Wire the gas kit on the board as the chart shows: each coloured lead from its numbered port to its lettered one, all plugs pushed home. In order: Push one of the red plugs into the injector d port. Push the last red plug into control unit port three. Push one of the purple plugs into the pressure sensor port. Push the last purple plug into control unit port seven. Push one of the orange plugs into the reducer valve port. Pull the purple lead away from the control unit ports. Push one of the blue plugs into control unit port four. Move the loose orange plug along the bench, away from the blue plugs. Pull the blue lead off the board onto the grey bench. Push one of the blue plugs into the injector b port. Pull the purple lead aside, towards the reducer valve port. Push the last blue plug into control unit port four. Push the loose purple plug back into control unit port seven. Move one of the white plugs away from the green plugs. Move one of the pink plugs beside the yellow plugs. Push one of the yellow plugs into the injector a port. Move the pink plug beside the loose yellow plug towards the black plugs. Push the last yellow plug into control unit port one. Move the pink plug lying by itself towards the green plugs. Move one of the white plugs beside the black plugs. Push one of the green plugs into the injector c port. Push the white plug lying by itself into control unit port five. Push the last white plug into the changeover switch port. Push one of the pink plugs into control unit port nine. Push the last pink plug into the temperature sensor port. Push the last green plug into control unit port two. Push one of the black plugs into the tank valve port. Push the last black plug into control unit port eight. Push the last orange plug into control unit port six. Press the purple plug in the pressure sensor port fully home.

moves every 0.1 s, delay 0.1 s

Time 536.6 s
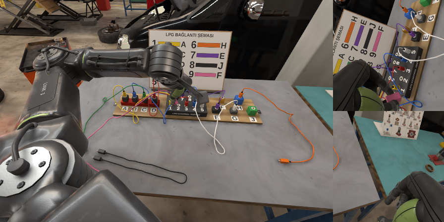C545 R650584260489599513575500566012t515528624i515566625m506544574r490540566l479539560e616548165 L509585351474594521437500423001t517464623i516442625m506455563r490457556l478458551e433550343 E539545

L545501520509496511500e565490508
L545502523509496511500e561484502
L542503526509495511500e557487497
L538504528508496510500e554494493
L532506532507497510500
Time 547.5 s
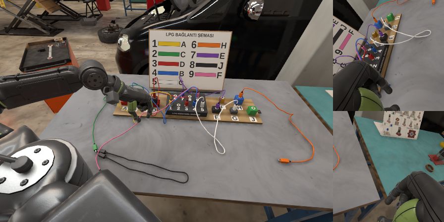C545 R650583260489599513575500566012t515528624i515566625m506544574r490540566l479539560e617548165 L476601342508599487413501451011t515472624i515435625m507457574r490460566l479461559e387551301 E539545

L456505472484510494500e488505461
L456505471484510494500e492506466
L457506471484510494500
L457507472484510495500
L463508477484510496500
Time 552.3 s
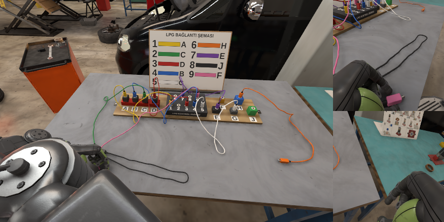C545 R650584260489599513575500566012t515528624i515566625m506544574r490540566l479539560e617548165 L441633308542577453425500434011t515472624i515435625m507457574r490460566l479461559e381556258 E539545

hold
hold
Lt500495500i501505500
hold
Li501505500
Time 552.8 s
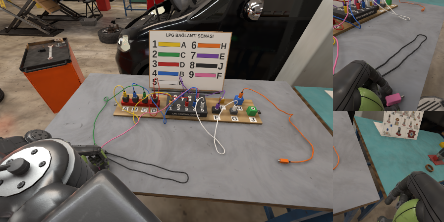C545 R650584260489599513575500566012t515528624i515566625m506544574r490540566l479539560e617548165 L441634307542577453425500434008t515470624i515437625m507457574r490460566l479461559e381555259 E539545

Lt500496500i500505500
Lt500496500i500505500
Lt500499500i500502500
Lt501489496i502512495m500500499r500499499l500500499
Lt502477491i504522490m500500497r500500497l500500497
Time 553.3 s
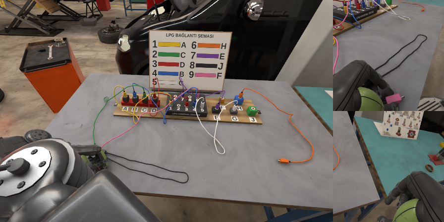C545 R650584260489599513575500566012t515528624i515566625m506544574r490540566l479539560e617548165 L441634307542577453425500434003t515467625i516441626m507457574r490460566l479461559e381555258 E539545

Lt504470486i506528485
Lm500500497r500500497l501499497
Lt504470487i506528486m500500497r500500497l501499498
Lm500500497l501499498
Lm500500497r500500497l500500498
hold
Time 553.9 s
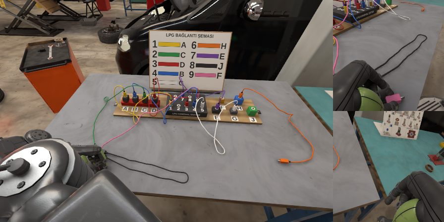C545 R650584260489599513575500566012t515528624i515566625m506544574r490540566l479539560e617548165 L441634307542577453425500434000t515465624i516443625m507457569r490460561l479460555e381555258 E539545

Li506529485m500500497r500499497l500500498
L499494502500501501500
L496486504501502501500m500500497l500499498
L495478507502504502500r499499498
L497472512502505502500
L502468518502507502500m500499498r500499499l500499499
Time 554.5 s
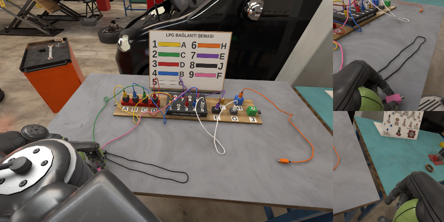C545 R650584260489599513575500566012t515528624i515566625m506544574r490540566l479539560e617548165 L440628309539579453423500436000t515465624i516442625m507456565r490459557l478459552e381552258 E539545

L507465524503508503500
L511464529504508503500r500498499
L514464532505508503500
L517465532505508503500
L520467531505508503500
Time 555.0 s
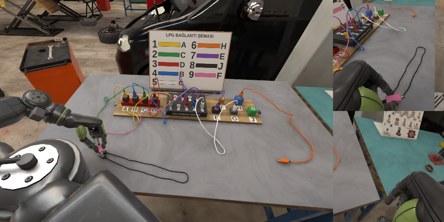C545 R650584260489599513575500566012t515528624i515566625m506544574r490540566l479539560e617548165 L443610322528584454415499448001t515465624i516442625m507455563r490457556l478458551e381546269 E539545

L525469529506507503500
L531472526506507503500
L536475523507506503500
L539477521508506503500
L541476520509506503500
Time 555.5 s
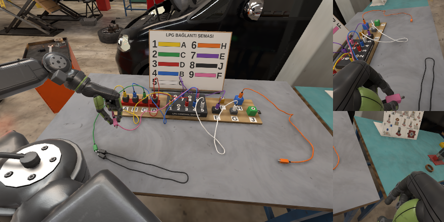C545 R650584260489599513575500566012t515528624i515566625m506544574r490540566l479539560e617548165 L457594337516590460408499460001t515465624i516442625m507455563r490457555l478458551e383545288 E539545

L541476520509506503500e516510542
L540477520508506502500
L540477520508506502500
L540478518509505503500
L542479516509505502500
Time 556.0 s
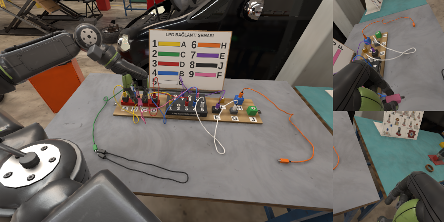C545 R650583260489599513575500566012t515528624i515566625m506544574r490540566l479539560e617548165 L479581349507596473404499471001t515465624i516443625m507455563r490457555l478458551e393549311 E539545

L544481511509505502500
L545484504510504502500
L546486498511503502500
L547487494510503502500
L549488492510503502500
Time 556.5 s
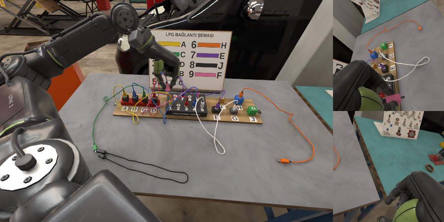C545 R650584260489599513575500566012t515528624i515566625m506544574r490540566l479539560e616548165 L503572354501600491402499479001t515465624i516443625m507455563r490457555l478458551e412551332 E539545

L548489492511502502500e544494523
L548489492511502501500e544490519
L548489491510503501500e548491517
L548490491510503501500e551492514
L548490491511502501500e550488509
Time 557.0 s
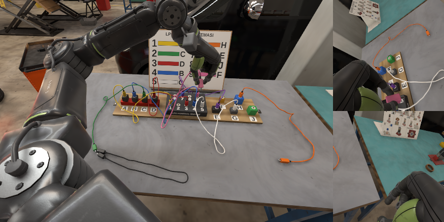C545 R650584260489599513575500566012t515528624i515566625m506544574r490540566l479539560e616548165 L529567351497600509401499483001t515465624i516443625m507455563r490457555l478458551e437548344 E539545

L547492490511501501500
L546491488510501501500
L546492487509501501500
L546496485509500501500
L546497483510499500500
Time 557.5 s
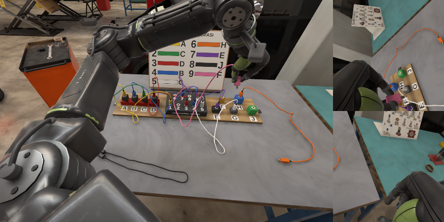C545 R650583260489599513575500566012t515528624i515566625m506544574r490540566l479539560e616548165 L556562346495596528401498486001t515465624i516443625m507455563r490457555l478458551e465541347 E539545

L546498482510498500500
L545498482509498501500e551487482
L545498482509498501500e549486478
L545498482509498500500
L546499482509498501500
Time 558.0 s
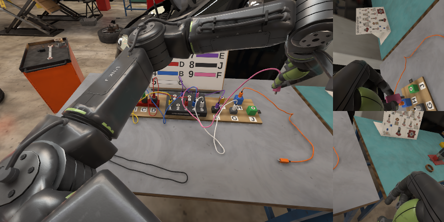C545 R650584260489599513575500566012t515528624i515566625m506544574r490540566l479539560e616548165 L582561337491590543402499482001t515465624i516443625m507455563r490457555l478458551e492535339 E539545

L546498482509498501500
L545498482509499501500e544489459
L543498483508499501500e540487455
L539497485507498500500e537494453
L533498487506499500500
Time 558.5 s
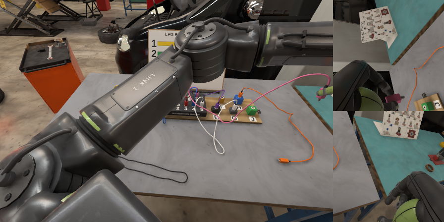C545 R650584260489599513575500566012t515528624i515566625m506544574r490540566l479539560e615548165 L607561328486581557402498479001t515465624i516443625m507455563r490457555l478458551e517530318 E539545

L526499490506499501500
L516499494
L505499498
hold
hold
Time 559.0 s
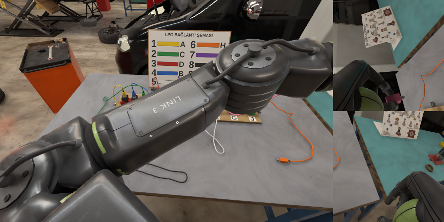C545 R649584260489599513575500566012t515528624i515566625m506544574r490540566l479539560e615548166 L619560324484576562403499476001t515465624i516443625m507455563r490457555l478458551e528531301 E539545

hold
hold
hold
L497499499
L496499499
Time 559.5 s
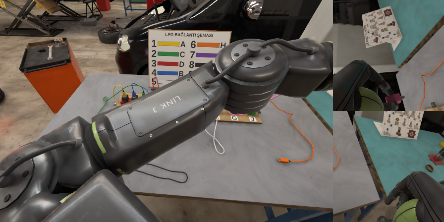C545 R650584260489599513575500566012t515528624i515566625m506544574r490540566l479539560e615548165 L619560324484577562403499477001t515465624i516443625m507455563r490457555l478458551e528531301 E539545

hold
hold
hold
hold
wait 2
L495509501502499500500
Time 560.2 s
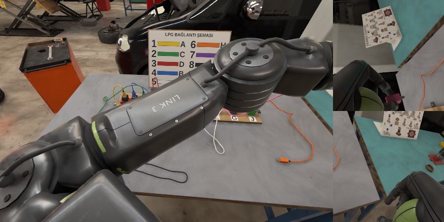C545 R650584260489599513575500566012t515528624i515566625m506544574r490540566l479539560e615548165 L619560323484577562403499477001t515465624i516443625m507455563r490457555l478458551e528531302 E539545

L493520502503498500500
L491529504503498501500
L489534505503497501500
L487541505504496501500e501527510
L487544506505496501500e501535509
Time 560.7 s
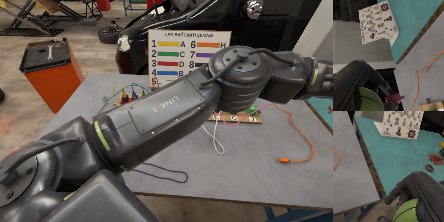C545 R650584260489599513575500566012t515528624i515566625m506544574r490540566l479539560e615548165 L616572325481574565404499473001t515465624i516443625m507455563r490457555l478458551e527536307 E539545

L486543509505496501500e498534509
L484538515504495502500e496532509
Re500501499 L481529523503495502500e493525512
L478521531503495501500e490518516
L477514537503495501500e485518518
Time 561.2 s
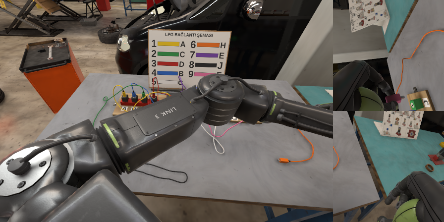C545 R649584260489599513575500566012t515528624i515566625m506544574r490540566l479539560e615548165 L608594332474568569406499465001t515465624i516443625m507455563r490457555l478458551e524553314 E539545

L476511541503495501500e485515518
L476507543502496501500e481505520
L477506543501497501500
L478501543501498500500
L479499543
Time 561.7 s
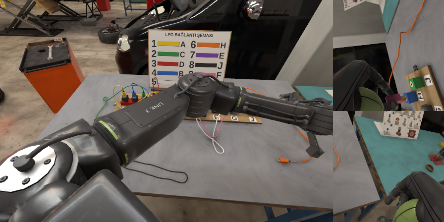C545 R650584260489599513575500566012t515528624i515566625m506544574r490540566l479539560e615548165 L596600354467564569409499458001t515465624i516443625m507455563r490457555l478458551e514559325 E539545

L481499540
L482498537
L485498530
L489498522
L494499512
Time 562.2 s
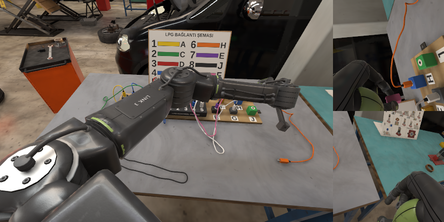C545 R650584260489599513575500566012t515528624i515566625m506544574r490540566l479539560e616548165 L587600375467564569410499457001t515465624i516443625m507455563r490457555l478458551e504559333 E539545

hold
L498498500
hold
hold
L497501505
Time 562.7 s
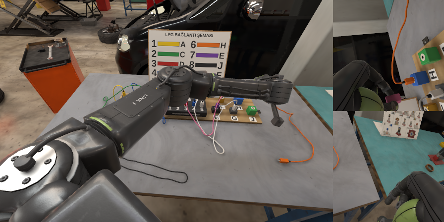C545 R650584260489599513575500566012t515528624i515566625m506544574r490540566l479539560e615548165 L586600379467564569410500457001t515465624i516443625m507455563r490457555l478458551e503559334 E539545

L495504512500501500500
L493506518
L493507522500501500500e497502501
L492509524500502500500e497502502
L491511524
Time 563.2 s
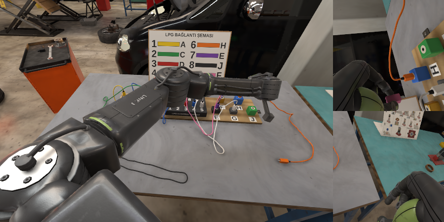C545 R650584260489599513575500566012t515528624i515566625m506544574r490540566l479539560e616548165 L584603387468564570409499458001t515465624i516443625m507455563r490457555l478458551e502560335 E539545

L491513522
L492513518500501499500
L490513512
L487511507500501499500
L485510505500501498500
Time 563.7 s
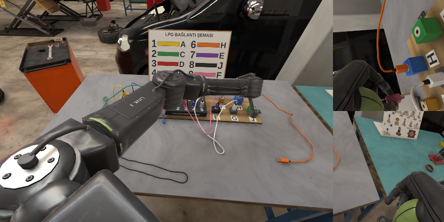C545 R650584260489599513575500566012t515528624i515566625m506544574r490540566l479539560e615548165 L579610397469564570408500460001t515465624i516443625m507455563r490457555l478458551e499563336 E539545

L485510506
L486510506500500499500
L487510505499500499500
L491506503
L496501501500500499500
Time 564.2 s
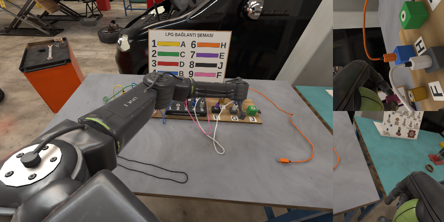C545 R650584260489599513575500566012t515528624i515566625m506544574r490540566l479539560e616548165 L573616400471565570408501460001t515465624i516442625m507455563r490457555l478458551e492567339 E539545

hold
hold
L500502498
L500505498
L500505499
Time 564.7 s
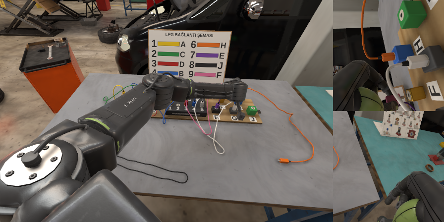C545 R650584260489599513575500566012t515528624i515566625m506544574r490540566l479539560e616548165 L573617400471566570408502460001t515465624i516442625m507455563r490457555l478458551e491567339 E539545

L499503500
L498503499
L498504500
L498502500
hold
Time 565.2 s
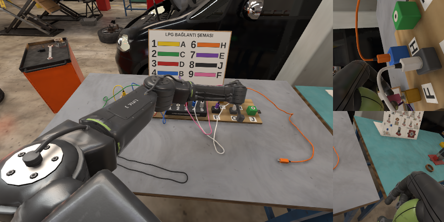C545 R650584260489599513575500566012t515528624i515566625m506544574r490540566l479539560e616548165 L573620400471565570408502460001t515465624i516442625m507455563r490457555l478458551e492569338 E539545

L498500500
hold
hold
L497502500
L497503500
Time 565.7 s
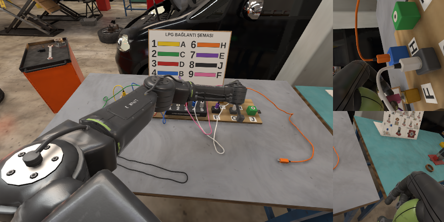C545 R650584260489599513575500566012t515528624i515566625m506544574r490540566l479539560e616548165 L573620400471565570408502460001t515465624i516442625m507455563r490457555l478458551e492569338 E539545

L496504499
L496505499
hold
hold
hold
L496505501
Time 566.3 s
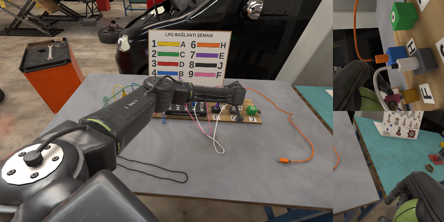C545 R650584260489599513575500566012t515528624i515566625m506544574r490540566l479539560e616548165 L573621399472565570408503461001t515465624i516442625m507455563r490457555l478458551e491570339 E539545

L495506501
L495506501
L494507501
hold
hold
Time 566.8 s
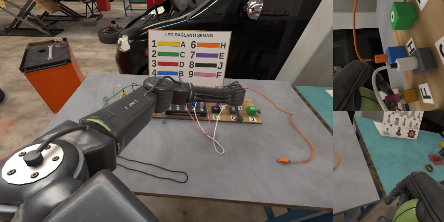C545 R650584260489599513575500566012t515528624i515566625m506544574r490540566l479539560e616548165 L573621400472565571408503461001t514464624i516442625m507455563r490457555l478458551e491570339 E539545

L495508502
L495509502
L495510501
L494509501e503500500
Le502499500
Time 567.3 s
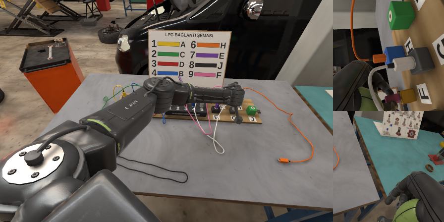C545 R650584260489599513575500566012t515528624i515566625m506544574r490540566l479539560e616548165 L573622400472565571408503461001t514464624i516442625m507455563r490457555l478458551e491571339 E539545

hold
hold
hold
L497504500
L498500500
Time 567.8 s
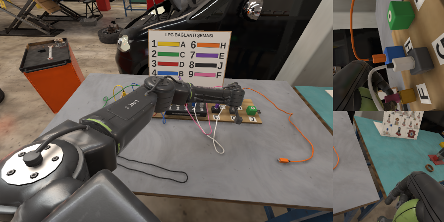C545 R650584260489599513575500566012t515528624i515566625m506544574r490540566l479539560e616548166 L573622400472565571408503461000t514464624i516442625m507455563r490457555l478458551e492569339 E539545

L498499499
L498498499
hold
hold
Lt503474488i505527487m499500501r500500501l500501501
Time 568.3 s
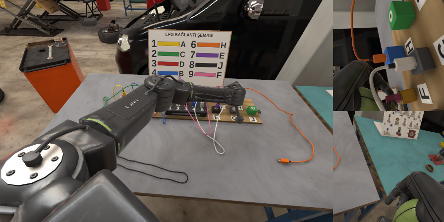C545 R650584260489599513575500566012t515528624i515566625m506544574r490540566l479539560e615548164 L573622399471566570408502461001t515464624i516442625m507455563r490457555l478458551e492569338 E539545

L497499500t502487495i503514494m499501504r500502504l501502502
Lt501502499i500499499m499501509r500503508l501501505
Lt500508501i498493500m500501506r500502505l501502505
Lt500509501i498493500m500500504
Li499494500m500500502r500500502l500500502
Lt500502500i500498500m500500502l500500502
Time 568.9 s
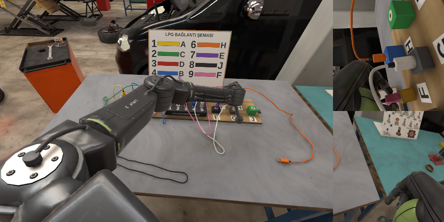C545 R650584260489599513575500566012t515528624i515566625m506544574r490540566l479539560e615548164 L572622399471566570408502460009t515470624i515436625m506457570r490459562l479461556e492569338 E539545

Lm500500502r500500502
Li500501500m500500502r500500502l500501502
L499498500m500500502r500500502
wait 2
L499499500
hold
L500497498
L501493493
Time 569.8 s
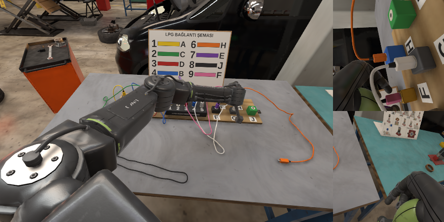C545 R650584260489599513575500566012t515528624i515566625m506544574r490540566l479539560e616548165 L572622400471565570408502460012t515472624i515434625m506457574r490460566l478461559e492569338 E539545

L503487488
L505482484
L506476482
L506470483
L504472488
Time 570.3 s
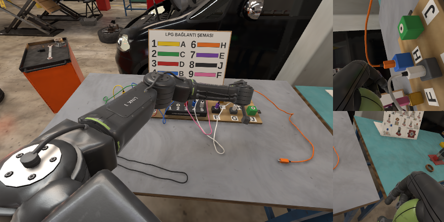C545 R650584260489599513575500566012t515528624i515566625m506544574r490540566l479539560e616548165 L575614393472565570408502461012t515472624i515434625m506457574r490460566l478461559e492566339 E539545

L501477494
L498477499498498500500
L497469501495496498500
L491467500492494496500e496482503
L480473500489492495500e487482507
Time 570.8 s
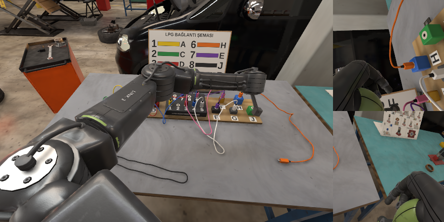C545 R650584260489599513575500566012t515528624i515566625m506544574r490540566l479539560e616548165 L576600390470568567409502458012t515472624i515434625m506457574r490460566l478461559e492559340 E539545

L468481500487491493500e476489511
L458489499487491493500
L453489499487490492500
L451493498487490492500
L452493498487490491500
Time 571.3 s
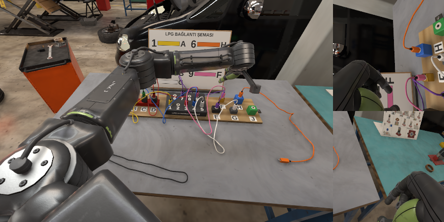C545 R650583260489599513575500566012t515528624i515566625m506544574r490540566l479539560e616548165 L559590389471584545417501444012t515472624i515434625m506457574r490460566l478461559e476553346 E539545

L452493498488490491500
L451492498488490491500
L451493498488490490500e453498498
L450493498489490489500
L450493498490490489500
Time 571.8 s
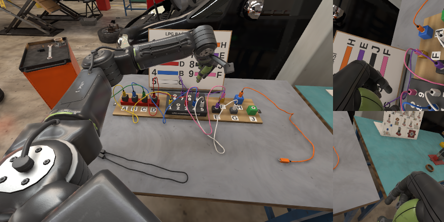C545 R650583260489599513575500566012t515528624i515566625m506544574r490540566l479539560e616548165 L534587387481596520429501429012t515472624i515434625m506457574r490460566l478461559e451554347 E539545

L450493498489491489500
L452493498490491489500
L452493498491491488500
L453494497491491488500
L461494498492491489500
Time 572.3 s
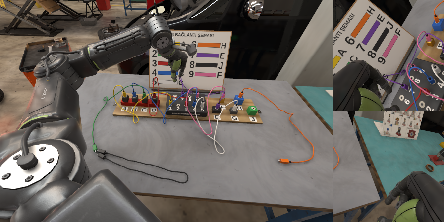C545 R650584260489599513575500566012t515528624i515566625m506544574r490540566l479539560e616548165 L508584385501600501443501418012t515472624i515434625m506457574r490460566l478461559e424555339 E539545

L473496498494493491500
L485498499496496495500
hold
L499499499
L500499499500500500500
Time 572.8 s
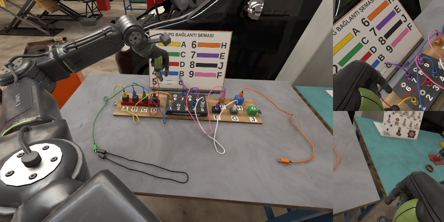C545 R650583260489599513575500566012t515528624i515566625m506544574r490540566l479539560e617548165 L497583384514599492452500412012t515472624i515434625m506457574r490460566l478461559e412553332 E539545

L499498499
L495500498500501499500
L489503495499503498500
L479507489498505496500
L467512483497507494500
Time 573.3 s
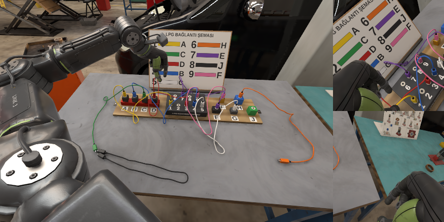C545 R650584260489599513575500566012t515528624i515566625m506544574r490540566l479539560e616548165 L494584383516598491450500413012t515472624i515434625m506457574r490460566l478461559e409553330 E539545

L457515479496508494500
L454516478495508494500
L454517477495508493500e472489460
L454517478495508493500e477491461
L454517478495509494500e481494464
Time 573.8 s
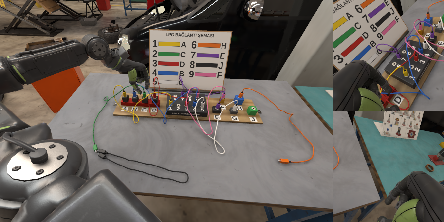C545 R650584260489599513575500566012t515528624i515566625m506544574r490540566l479539560e617548165 L474592372524595481438500421012t515472624i515434625m506457574r490460566l478461559e392547310 E539545

L454518477494509495500
L455517477494509495500
L455518478494509495500
L455517478494509495500
L455518477494509495500
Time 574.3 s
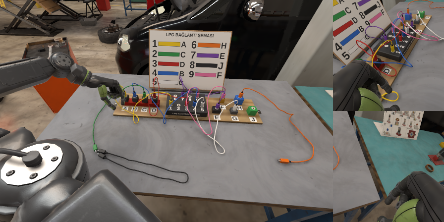C545 R650584260489599513575500566012t515528624i515566625m506544574r490540566l479539560e617548165 L449602360530589467427500432012t515472624i515434625m506457574r490460566l478461559e385546294 E539545

L456518478494509495500
L456517479494509496500
L461518481493509496500
L471519484493509496500
L483522489494508497500
